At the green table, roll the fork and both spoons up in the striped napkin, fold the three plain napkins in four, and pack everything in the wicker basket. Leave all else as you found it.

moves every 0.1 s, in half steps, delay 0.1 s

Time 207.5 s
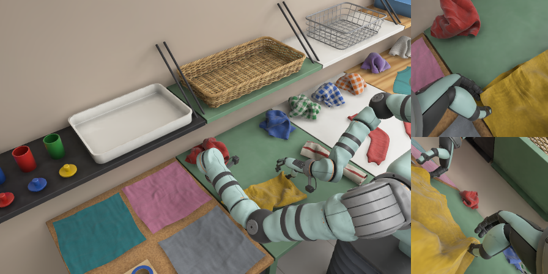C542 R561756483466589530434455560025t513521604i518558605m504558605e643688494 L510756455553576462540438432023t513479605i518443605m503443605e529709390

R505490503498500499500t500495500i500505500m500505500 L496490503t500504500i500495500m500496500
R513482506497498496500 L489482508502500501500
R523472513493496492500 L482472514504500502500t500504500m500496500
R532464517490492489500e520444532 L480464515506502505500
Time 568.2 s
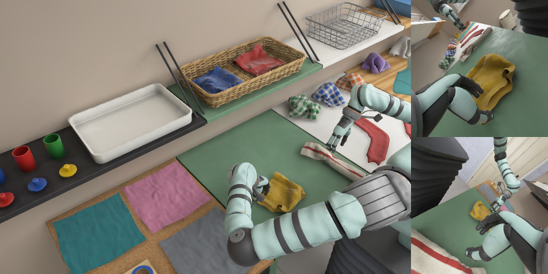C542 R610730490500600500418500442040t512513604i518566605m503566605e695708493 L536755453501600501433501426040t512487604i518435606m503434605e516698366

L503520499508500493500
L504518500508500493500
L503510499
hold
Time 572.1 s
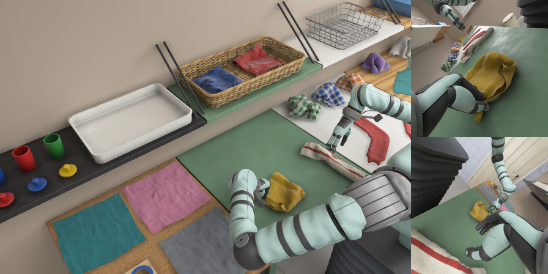C542 R610730490500600500418500442040t512513604i518566605m503566605e695708493 L539760456505600506433508426000t512471606i518460605m503459606e519703367

hold
L503500499
L503496499
L503490502
L505480503
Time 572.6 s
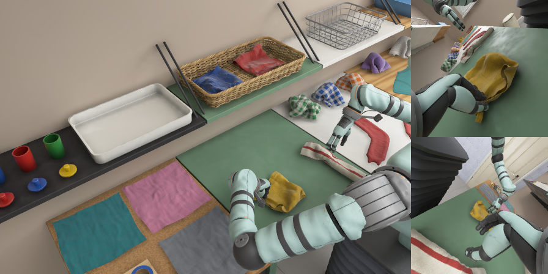C542 R610730490500600500418500442040t512513604i518566605m503566605e695708493 L539760456505600506433508426000t512470606i519460605m502460606e519703367

L508476502500502500500
L507476504
L507474504498502499500
L509476505
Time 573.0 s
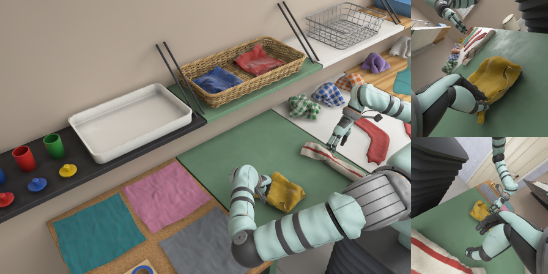C542 R610730490500600500418500442040t512513604i518566605m503566605e695708493 L541755457505600506433508427000t512470606i519460605m503461606e517700368

L510478506500502500500
L510476506
L509480505
L508488502500502500500
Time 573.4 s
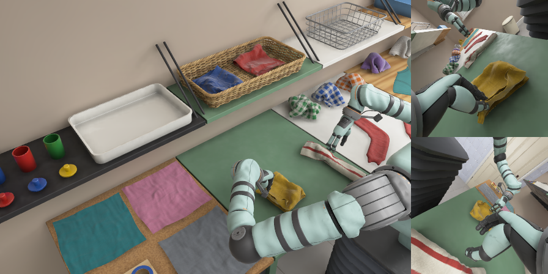C542 R610730490500600500418500442040t512513604i518566605m503566605e695708493 L543750459505600505432508427000t512470606i519460605m503461606e516698370

L504492500
hold
hold
hold
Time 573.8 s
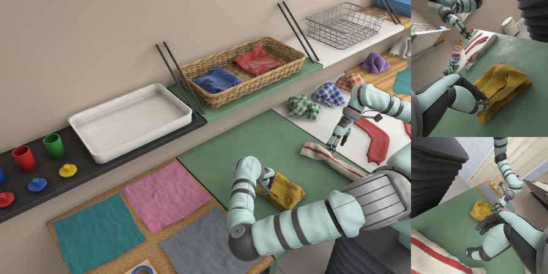C542 R610730490500600500418500442040t512513604i518566605m503566605e695708493 L543749459506600505431508428000t512470606i519460605m503461606e516698370

L504494500
L505490503
L510486506499500502500
L514482508498500503500
L517476510498502503500
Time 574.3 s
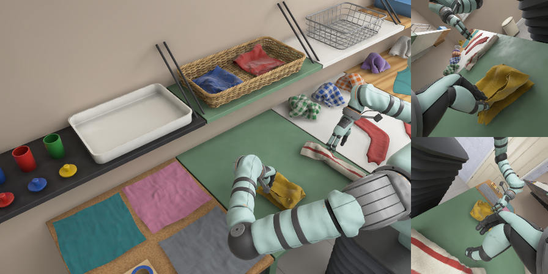C542 R610730490500600500418500442040t512513604i518566605m503566605e695708493 L545747460505600504431506428000t512470606i519460605m503461606e515697372

L520472514496502502500
L520474514496500502500
L520476514496500502500
L522476515498502503500
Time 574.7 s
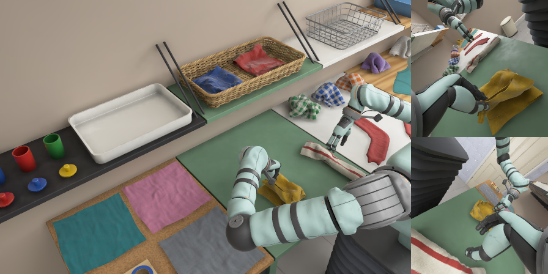C542 R610730490500600500418500442040t512513604i518566605m503566605e695708493 L548742464502600502431503428000t512470606i519460605m503461606e515695377

L522478515498502503500
L522478515496502502500
L523478516495502504500
L523478516495502504500
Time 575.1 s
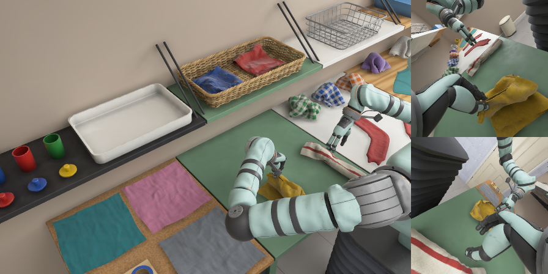C542 R610730490500600500418500442040t512513604i518566605m503566605e695708493 L552739467500600500430500429000t512470606i519460605m503461606e515693382

L525478517495502504500
L525480517497502505500
L525482517497502505500
L526484519495502504500
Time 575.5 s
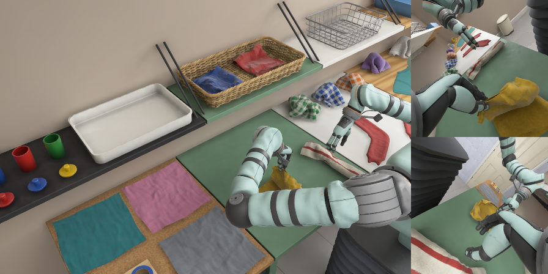C542 R610730490500600500418500442040t512513604i518566605m503566605e695708493 L557735471497600496429495430000t512470606i519460605m503461606e515690390

L524488518495502504500
L525492517497502505500
L527494518497502505500
L527496518498502503500
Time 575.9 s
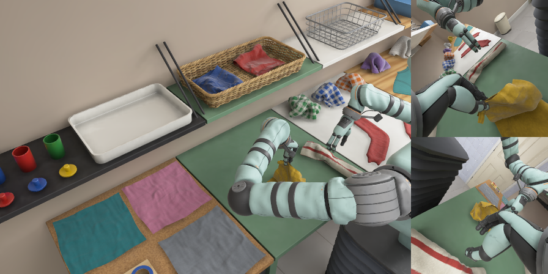C542 R610730490500600500418500442040t512513604i518566605m503566605e695708493 L563733475493599493428490431000t512470606i519460605m503461606e517688398

L528498516496502502500
L528498516496502502500
L527498518498500503500
L525498517498500503500
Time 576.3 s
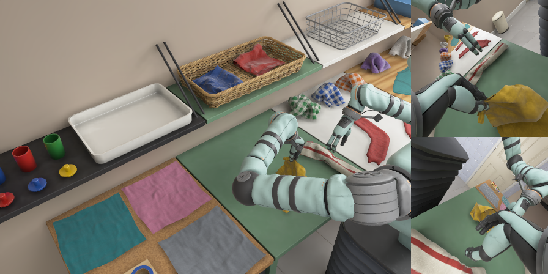C542 R610730490500600500418500442040t512513604i518566605m503566605e695708493 L569733480490599490427486433000t512470606i519460605m503461606e522687407

L523498513498502503500
L516498509
L510498503
hold
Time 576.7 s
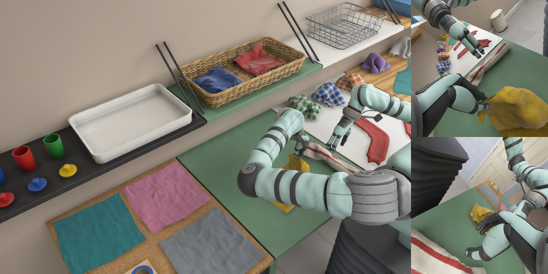C542 R610730490500600500418500442040t512513604i518566605m503566605e695708493 L573733483488599489427483434000t512470606i519460605m503461606e524687411

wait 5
L499498497
hold
hold
R502496501 L499494497
R503496506 L499492497
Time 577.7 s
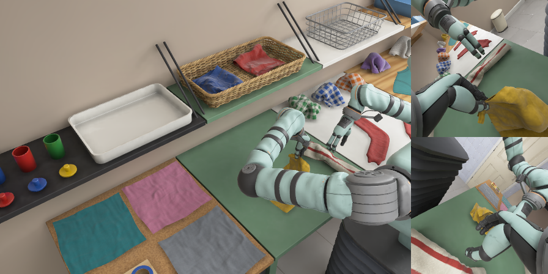C542 R610730490500600500418500442040t512513604i518566605m503566605e695708493 L573733483488599489427484434000t512470606i519460605m503461606e524687411

R506496513 L501488498
R508496518 L503486499
R509496521 L503484499501500498500
R510496522 L503484499
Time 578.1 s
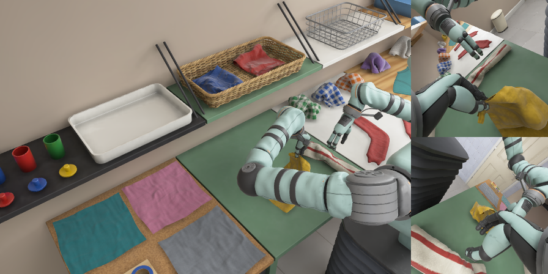C542 R612730494500600500418500442040t512513604i518566605m503566605e697707494 L574731483488599489427484434000t512470606i519460605m503461606e524686411

R510496522 L502486501501500498500
R510496519 L503490502
R509496517 L505492503503500499500
R508496514 L507494504504500498500
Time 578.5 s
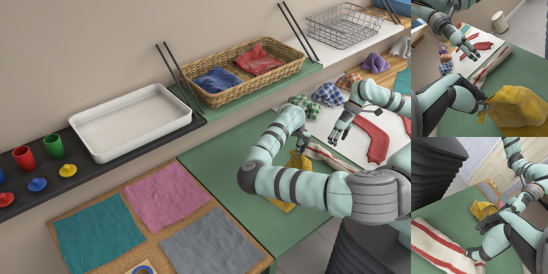C542 R613730498500600500418500442040t512513604i518566605m503566605e698705494 L574729484489599490427485434000t512470606i519460605m503461606e524685411

R507496511 L507496504
R506496510 L509498505
R507498508 L514502508
R506498506 L519506511
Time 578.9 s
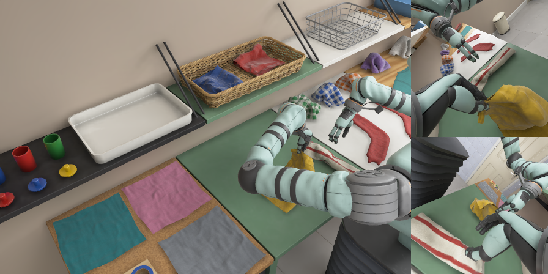C542 R615729502500600500418500442040t512513604i518566605m503566605e699704495 L576729486490599491427487433000t512470606i519460605m503461606e526686413

R504498505 L521508512
R504496505 L521510512
R503496502 L516510512
R502496501 L516510512
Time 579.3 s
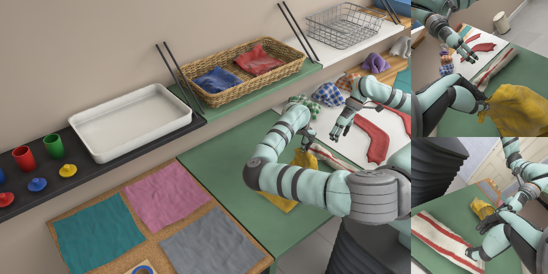C542 R616729503500600500418500442040t512513604i518566605m503566605e700704495 L580731488490599491427487433000t512470606i519460605m503461606e528687416

R502496501 L514514508
R502496501 L512514507
R500498500 L510516506
R500498500 L510518506
